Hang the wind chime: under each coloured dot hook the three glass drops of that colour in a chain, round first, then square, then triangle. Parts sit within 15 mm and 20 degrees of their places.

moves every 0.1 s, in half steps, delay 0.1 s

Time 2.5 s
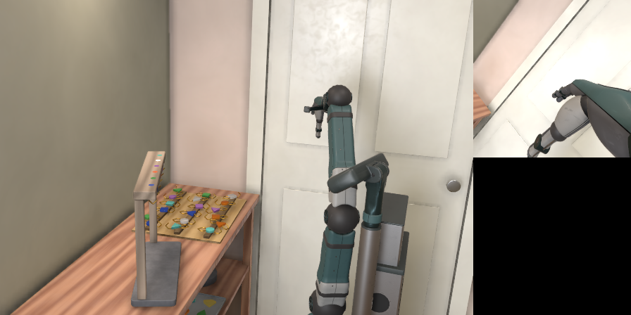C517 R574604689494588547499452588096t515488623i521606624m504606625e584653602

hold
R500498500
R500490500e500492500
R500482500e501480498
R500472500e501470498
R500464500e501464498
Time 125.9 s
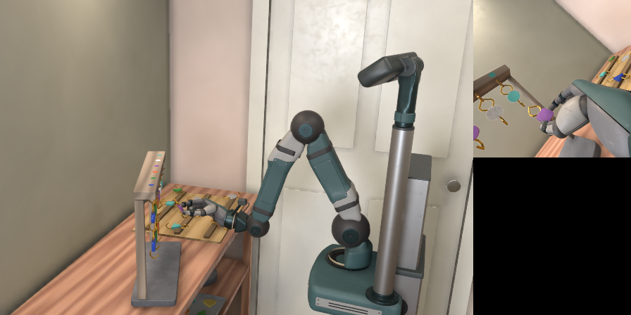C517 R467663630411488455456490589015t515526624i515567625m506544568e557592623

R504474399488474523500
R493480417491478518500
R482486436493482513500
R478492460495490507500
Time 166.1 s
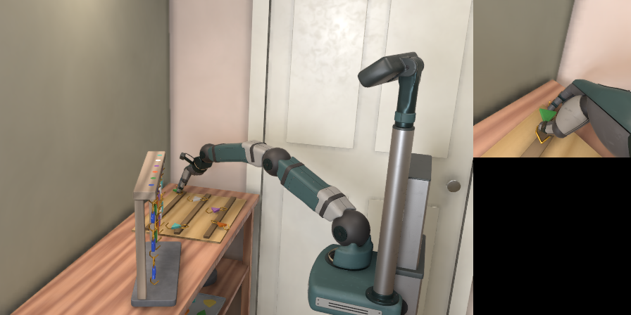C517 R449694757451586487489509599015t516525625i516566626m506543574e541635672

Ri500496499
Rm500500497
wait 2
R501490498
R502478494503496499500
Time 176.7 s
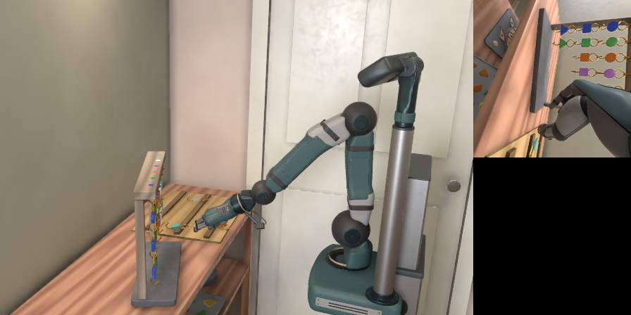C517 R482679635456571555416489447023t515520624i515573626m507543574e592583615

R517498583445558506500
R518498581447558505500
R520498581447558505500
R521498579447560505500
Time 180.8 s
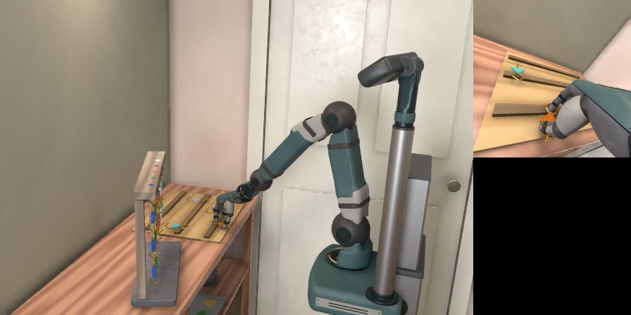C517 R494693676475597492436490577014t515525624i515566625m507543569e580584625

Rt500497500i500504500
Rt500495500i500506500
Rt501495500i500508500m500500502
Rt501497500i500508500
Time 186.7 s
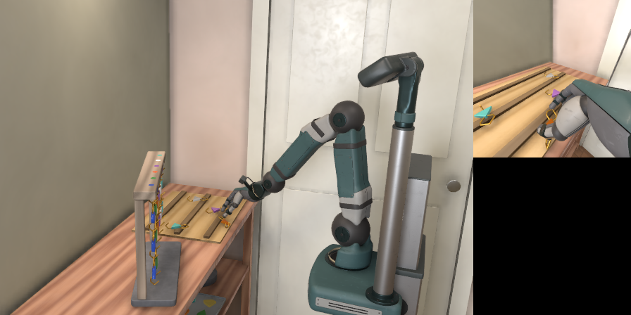C517 R497686682436575488484502599024t515520625i515573625m507543574e585584622

R501528498496504505500
R501524498497502503500
R500520500497502501500
R502514501
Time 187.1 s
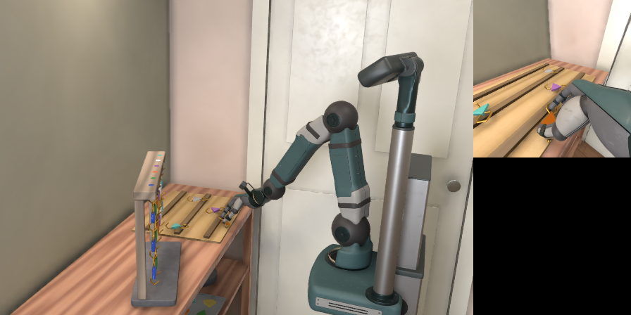C517 R497692682433573488488505599024t515520625i515573625m507543574e580585626

R502508501
R500504500
hold
hold
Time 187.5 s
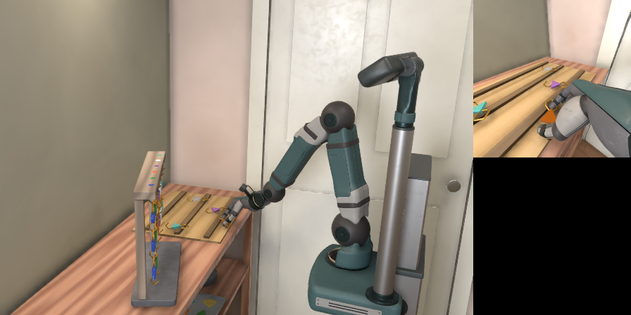C517 R498693682433573488488506599024t515520625i515573625m507543574e579585627

Rt500507500i500495500
Rt500502500i501499500
Rt500505499i501496500m500500499
Rt500504499i501496499m500500497
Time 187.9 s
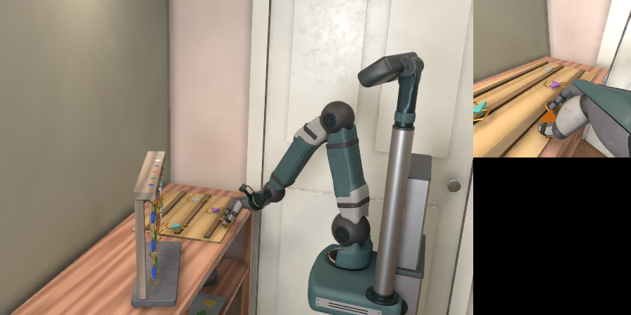C517 R497694682433573488488506599019t515523625i515571625m507543574e579585627

Rt500504500i500496500m499500501
Rt500498500i500501500
Rt500502500i500498500m500500501
Rm500500498
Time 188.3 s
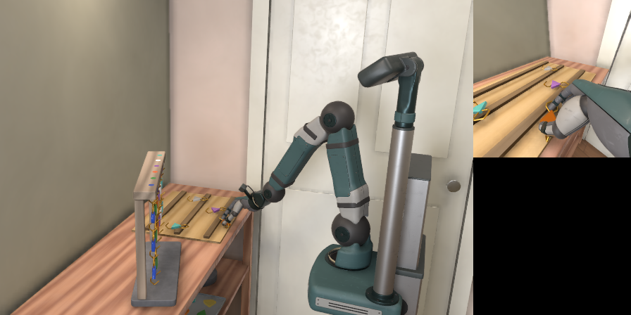C517 R497694682433573488488506599017t515525624i516569625m506543573e579585627

Rt500504500i500496500m500500497
Rm500500497
Rm500500497
Rt500504499i500496499
Rt500505499i500495499
R500498500m500501499
R500488500
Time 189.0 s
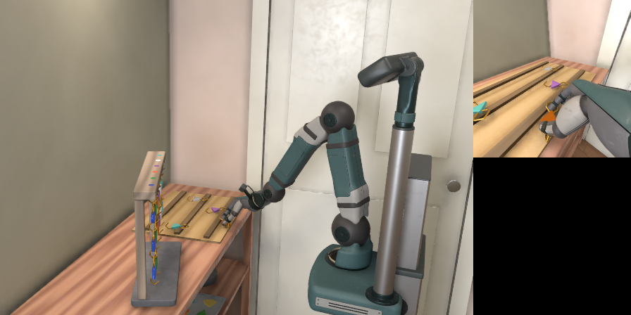C517 R497693682433573488488506599015t515526624i515568625m506543569e579585627

R497476497502498501500
R489460490506494502500
R477450481508490503500
R455448465515480505500
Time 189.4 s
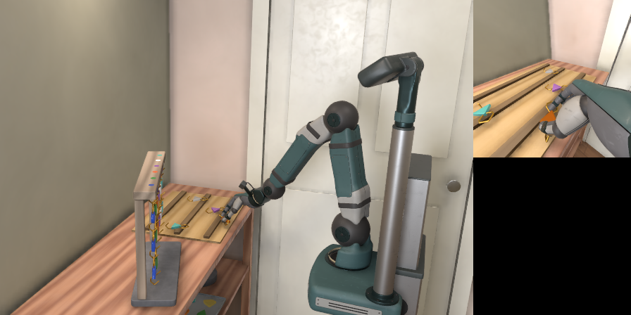C517 R497689681433573488486504599016t515526624i515568625m506544568e582584624

R435454449523472508500
R415464429529464513500
R407474410534460518500
R412486388540456525500
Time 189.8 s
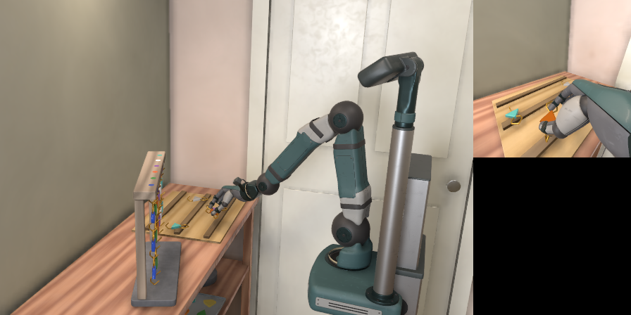C517 R485679672431571486469488594016t515526624i515568625m506544568e584584621

R426496374542456532500
R445504362541458540500
R462510355540462544500
R478512352536464547500
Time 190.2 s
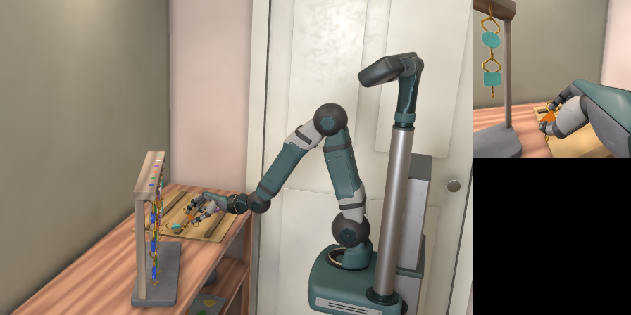C517 R469677648422561484450455574016t515526624i515568625m506544568e571586623

R488510349536466547500
R500504349533468546500
R511496355530470540500
R519488369528474535500
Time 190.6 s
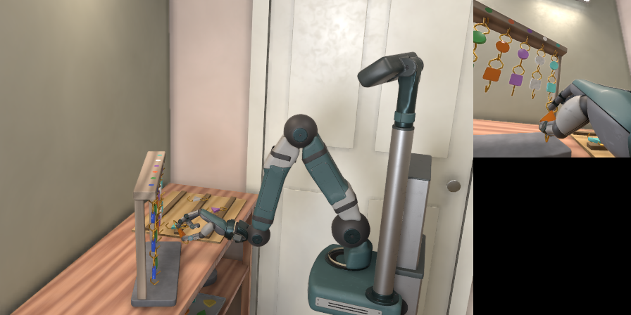C517 R466678620411540478454424546016t515526624i515568625m506544568e550595619

R519484386524480528500
R509484408518484521500
R496486428514488515500
R484492454507492509500
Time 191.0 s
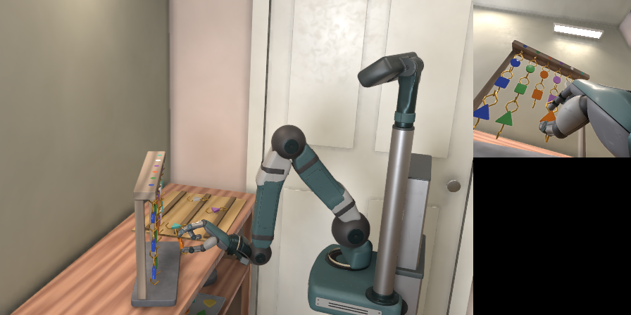C517 R468674595408525470467409524016t515526624i515568625m506544568e542601609

R483498477502496505500
R488498492
R495500496
hold
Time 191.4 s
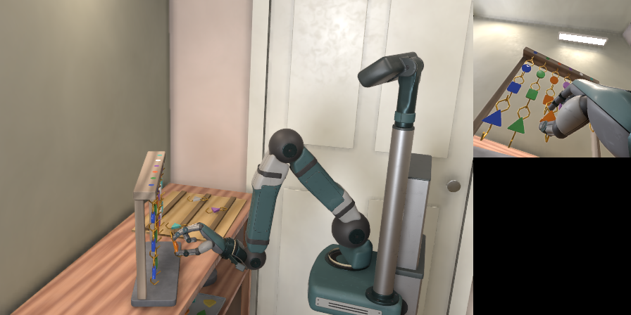C517 R466673591408523468470407521016t515526624i515568625m506544568e541602607

hold
R494500498501500496500
R488498498502500494500
R482498496502500494500
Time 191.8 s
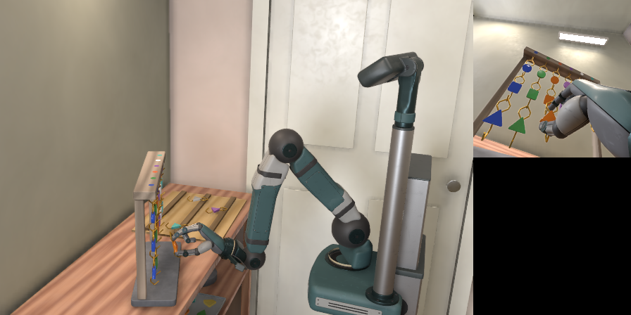C517 R465673590408524468468407520016t515526624i515568625m506544568e542601607

R480500495500500494500
R480504497501500496500
R480506497
R479512499502502505500
